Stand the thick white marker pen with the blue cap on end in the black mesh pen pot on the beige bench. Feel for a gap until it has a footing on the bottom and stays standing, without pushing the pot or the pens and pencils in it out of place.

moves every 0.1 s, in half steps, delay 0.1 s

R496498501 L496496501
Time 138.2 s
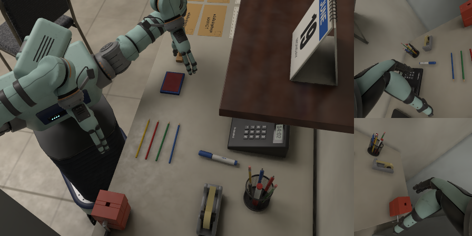C555 R429690371500600500553500415081t513490603i518589604m503590605e352660354 L488700444500600500447500585081t513510603i518411604m503410605e479704520

Lm500501500
Li498500500m500516499
Li496500500m500537488
Li496500500m501547468
Li497500500m502535463
hold
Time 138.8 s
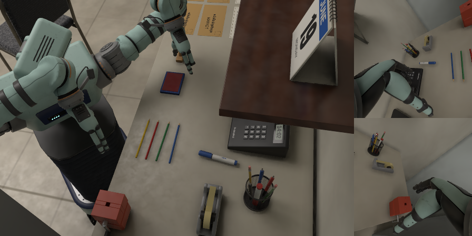C555 R429690371500600500553500415081t513490603i518589604m503590605e352660354 L488700444499600500447500585065t513510603i514411604m504455584e479704520

hold
Lm500502494
Lm500500495
L499500487501504497500t500494501i500505501m500500497
L503508469505512491500t500489501i500511501
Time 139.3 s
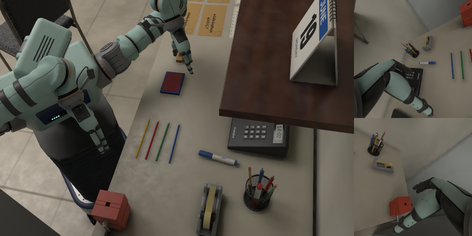C555 R429690371500600500553500415081t513490603i518589604m503590605e352660354 L488700444500600500447500585060t513510603i513411604m505464563e479704520

R497496499 L506518448508520486500t500488501i500513501
L508528432508526482500t500488500i500513500
L510540421508530476500t500494500i500501500
L510550417509534473500t500491500i500510500m500500499
L509556419506536472500t500497500i500504500
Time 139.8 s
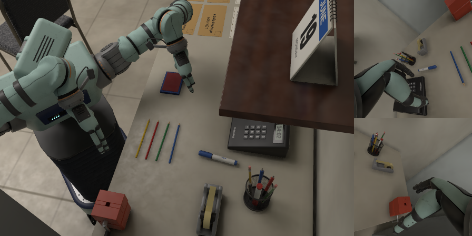C555 R429690371500600500553500415081t513490603i518589604m503590605e352660354 L492709426517598507468499595037t513495604i513426605m505464563e485700511

L508562422504536471500t500496500i500505500
L508566426502538471500t500489499i500510499m500500499
L509572430499538470500t500499500i499500500m500500501
L509576434497536471500t500501500i500498500m500500501
L506580440495536472500
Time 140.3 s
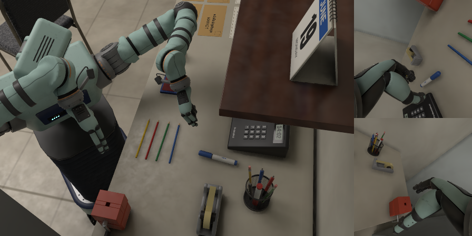C555 R429690371500600500553500415081t513490603i518589604m503590605e352660355 L496728405544590500502499600025t513487604i513435605m505464562e489697501

L504580449493536472500i500498500
L504578462492534475500
L502566473492528480500
L500548483494520485500
L497528493496512491500
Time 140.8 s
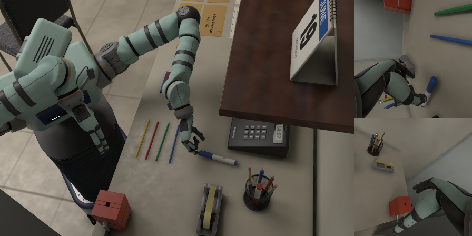C555 R429690371500600500553500415081t513490603i518589604m503590605e352660355 L498749392561577481531500595029t513490604i513432605m505463563e492695493

L497510499
hold
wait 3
L496494501
L496492501
L496492501
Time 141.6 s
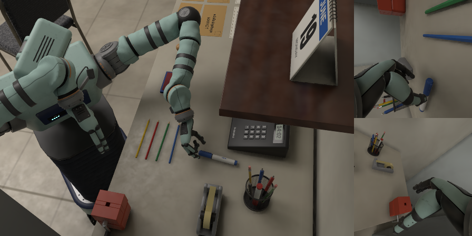C555 R429690371500600500553500415081t513490603i518589604m503590605e352660355 L498751392562575478534500594029t513490604i513432605m505463563e492695492

hold
hold
L499512503t500497500i500502500
L499528503t500495500i500505500
L499528503t500495500i500505500
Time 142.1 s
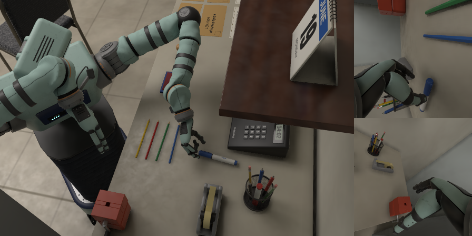C555 R429690371500600500553500415081t513490603i518589604m503590605e352660355 L498752392562575478534500594029t513489604i513432605m505463563e492695492

L499524503t500495500i500505500
L496518501t500496500i500504500
L496510501t500494499i501507499m500500499
Lt500499500i500502500m500500499
Lt500494499i500507499
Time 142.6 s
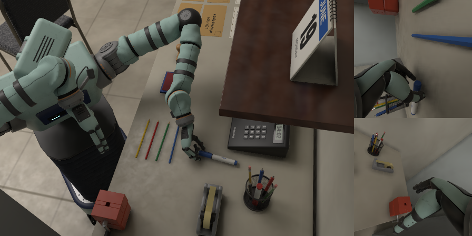C555 R429690371500600500553500415081t513490603i518589604m503590605e352660355 L498759392562575478534500594018t513482604i513440605m505464562e493695490

L498496501t501486497i502514497m500500498
Lt500501500i500498500m500500501
hold
Lt499508501i498491501
Lt499504501i499496501
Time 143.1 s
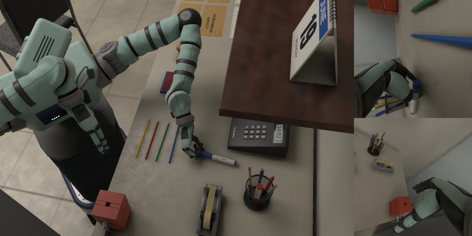C555 R429690371500600500553500415081t513490603i518589604m503590605e352660355 L498759392562575478534500594012t513478604i514443605m505464562e493695490

Lt500498500i500501500
Lt500494500i500505500
Li500505500
Lt500496500i500504500
Lt500496500i500505500
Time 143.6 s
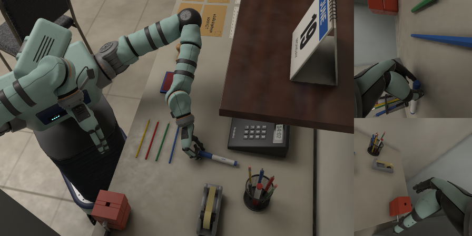C555 R429690371500600500553500415081t513490603i518589604m503590605e352660355 L498759392562575478534500594012t513477604i513443605m505464563e493695490

Li500505500
Lt500497500i500505500
Lt500499499i500503499
Lt501492498i502508497m500500498
Lt501486495i502513495m500500497
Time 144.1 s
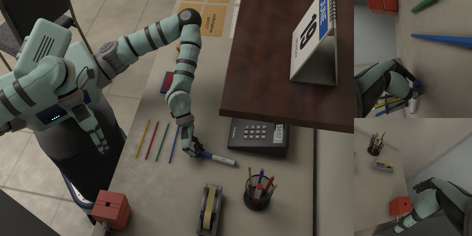C555 R429690371500600500553500415081t513490603i518589604m503590605e352660355 L498759392562575478534500594007t513475605i513447606m505464563e493695490

L498494501t501484495i502514495
L498476501i502514495m500500497
L498456501t502485495m500500497
L499434498501498502500
L501418497502494506500m500500497
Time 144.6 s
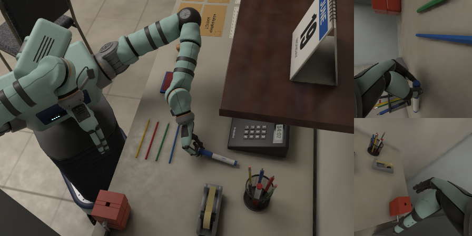C555 R429690371500600500553500415081t513490603i518589604m503590605e352660355 L499755392562575478534500594005t513473604i513449605m505463558e492695492

L504412494504482516500
L507412491508472527500
L509416490507466534500m500500498
L511420489505462535500
L513422489503462535500
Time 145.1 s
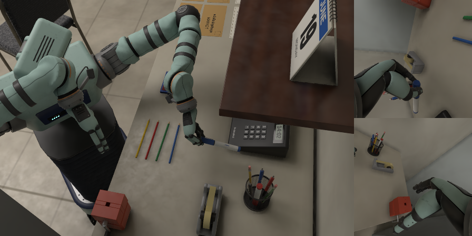C555 R429690371500600500553500415081t513490603i518589604m503590605e352660355 L500733391549587492515500599005t513473604i513448605m505463555e491692490

L514422486499462537500m500499498
L518424485495464536500
L521424483493464537500e496480463
L526428483492462535500
L529432480490462534500
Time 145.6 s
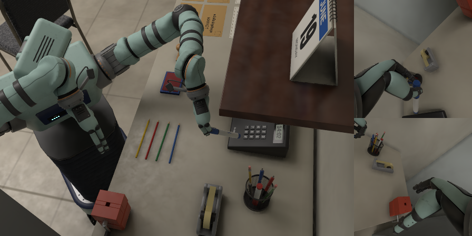C555 R429690371500600500553500415081t513490603i518589604m503590605e352660355 L505712387515599503479500598005t513473604i513448605m506462553e490685481

L532434477485462532500
L535438475482462531500
L541444473479462530500
L544450470479462528500
L547458467476462527500
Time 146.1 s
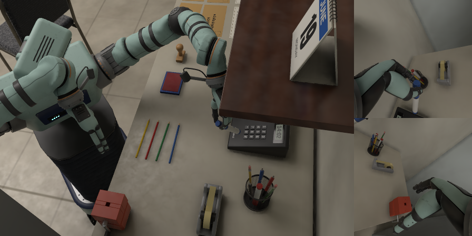C555 R429690371500600500553500415081t513490603i518589604m503590605e352660355 L514695380483598488445501584005t513473604i513448605m506462553e488679471

L550466463473462524500
L552476462472462522500
L554484462469462521500
L556494461467460519500
L555504459467462515500
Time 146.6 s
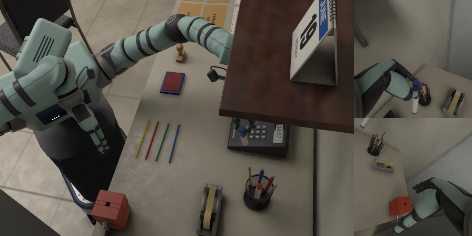C555 R429690371500600500553500415081t513490603i518589604m503590605e352660355 L529687368469585456419501558005t513473604i513448605m506462553e486678460

L547512462468464512500
L541516469471468509500
L529514476476476505500
L519512484484482502500
L508506493492490501500
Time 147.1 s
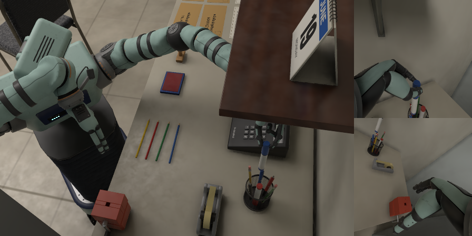C555 R429690371500600500553500415081t513490603i518589604m503590605e352660355 L542689358478565427405502531005t513473604i513448605m506462553e487681455

hold
hold
L496498501499500498500
hold
hold
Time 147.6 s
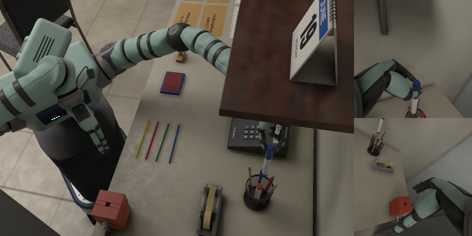C555 R429690371500600500553500415081t513490603i518589604m503590605e352660355 L544691356481562424404502526005t513473604i513448605m506462553e487682455

L494496502
hold
L496498501
L497506499501498504500
L497516497
L497526497501500504500
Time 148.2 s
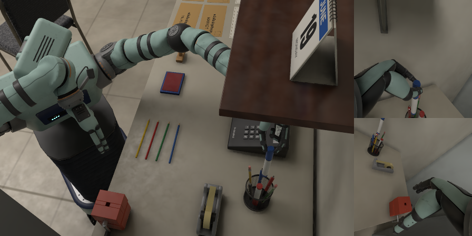C555 R429690371500600500553500415081t513490603i518589604m503590605e352660355 L544692356480562424403501526005t513473604i513448605m506462553e487682455

L497534499
L495542498
L496546495503500501500
L499550492503502503500
L500552489503504503500
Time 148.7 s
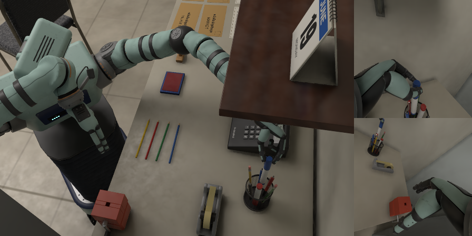C555 R429690371500600500553500415081t513490603i518589604m503590605e352660355 L544704354479563425403498526005t513473604i513448605m506462553e488684455

L499552492504504500500
L498548494504502500500
L498546494503502503500
L498540494
L496534495503502501500
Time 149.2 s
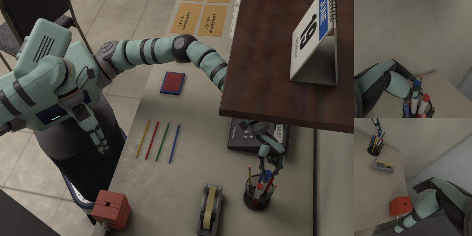C555 R429690371500600500553500415081t513490603i518589604m503590605e352660355 L545719352475565428404495529005t513473604i513448605m506462553e490690451

L495528498503502501500
L496522500503502501500
L496512500
L496502500
hold
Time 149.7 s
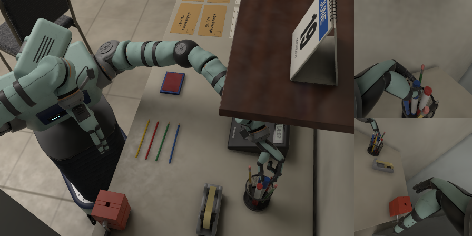C555 R429690371500600500553500415081t513490603i518589604m503590605e352660355 L545726351473566430405493530005t513473604i513448605m506462553e490694449

L494496502
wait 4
L493494503
hold
hold
hold
L496498501
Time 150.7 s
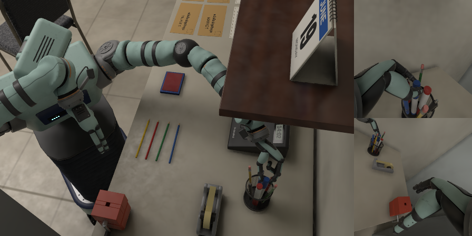C555 R429690371500600500553500415081t513490603i518589604m503590605e352660355 L545726351473566430405493530005t513473604i513448605m506462553e490693449

L498502501499502498500
L496506501
L496506501
L496504501
L494502502
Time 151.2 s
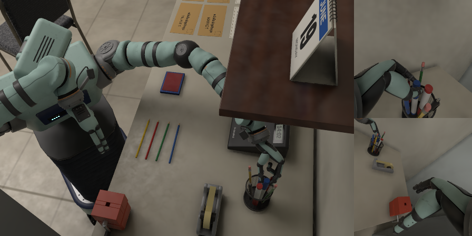C555 R429690371500600500553500415081t513490603i518589604m503590605e352660355 L545728351473566430405494531005t513473604i513448605m506462553e491695449

L494500502
L494500502
L494502502
hold
L496496501
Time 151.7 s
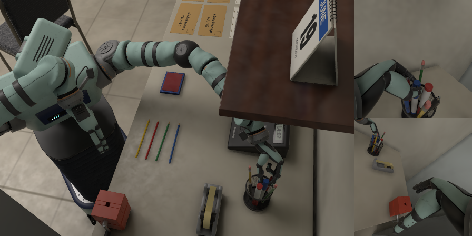C555 R429690371500600500553500415081t513490603i518589604m503590605e352660355 L545729351473566430405494531005t514473604i513448605m506462553e491695449

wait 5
Lt500491497i501509497
Lt500498500i500502500
Lt500501500i500499500
Lt500501500i500498500
Lt500502500i500498500
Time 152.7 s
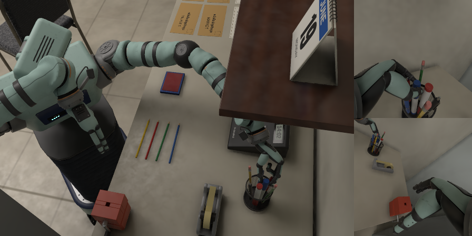C555 R429690371500600500553500415081t513490603i518589604m503590605e352660355 L545729351473566430405494531007t513475604i513447605m506462553e491695449

Lt500502500i500498500
Lt500502500i500498500
Lt500502500i500498500m500501503
Lt500502500i500498500m500500505
Lm500500506
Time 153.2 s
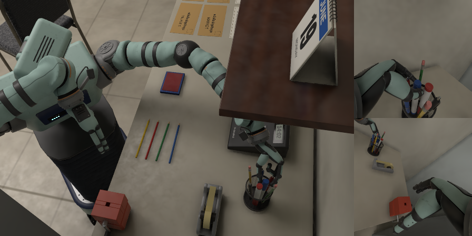C555 R429690371500600500553500415081t513490603i518589604m503590605e352660355 L545729351473566430405494531011t513477604i513444605m506463553e491695449

L496492501i500499500
L496480501m500499503
L495466504t500501500m500500502
L493454509
L493444516m500500501
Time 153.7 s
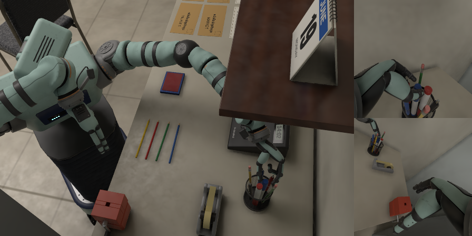C555 R429690371500600500553500415081t513490603i518589604m503590605e352660355 L545726351473566430405494531013t513478604i513442605m506462560e490694449

L491436527m500500501
L485434538
L481440550m500500501
L479452556
L481466550
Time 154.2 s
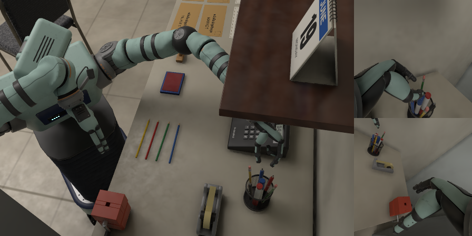C555 R429690371500600500553500415081t513490603i518589604m503590605e352660355 L543710359473566430405494531014t513479604i513442605m506463561e490686459

L485476538m500501501
L490488519
hold
hold
hold
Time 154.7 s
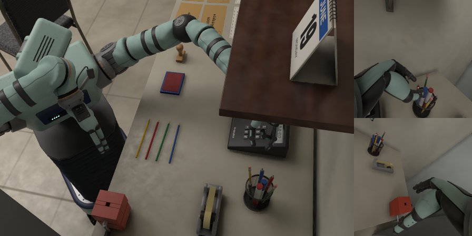C555 R429690371500600500553500415081t513490603i518589604m503590605e352660355 L541706367473566430405494531013t513479604i513442605m506464562e490685468

hold
hold
hold
hold
hold
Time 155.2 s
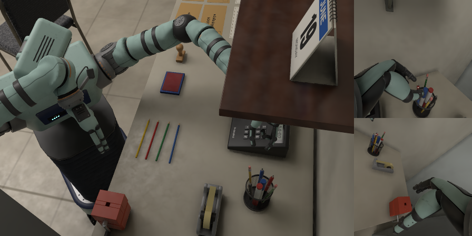C555 R429690371500600500553500415081t513490603i518589604m503590605e352660355 L541706367473566430405494531013t513479604i513442605m506464562e491685468

hold
hold
hold
hold
hold
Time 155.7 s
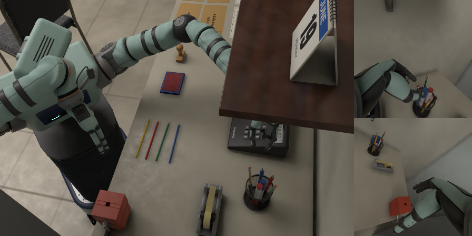C555 R429690371500600500553500415081t513490603i518589604m503590605e352660355 L541706367473566430405494531013t513479604i513442605m506464562e491685468

hold
hold
hold
hold
hold
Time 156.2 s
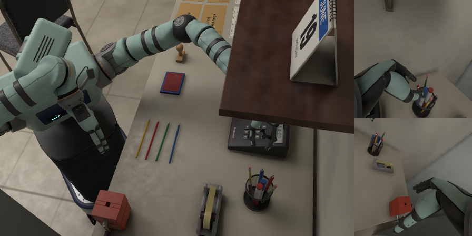C555 R429690371500600500553500415081t513490603i518589604m503590605e352660355 L541706367473566430405494531013t513479604i513442605m506464562e491685468

done
